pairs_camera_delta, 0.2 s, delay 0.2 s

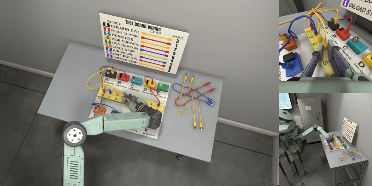R -77 22 1155, -60 -40 69, 72 -66 23, 13. Base. Camera 2020, -1 -34 -94

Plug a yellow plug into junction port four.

position x=+0 y=+1 z=+4 rotation rx=+0.4 ry=-0.2 rz=+0.1 grip=-5 | base forward=+0 left=+0 turn_left=+0.0
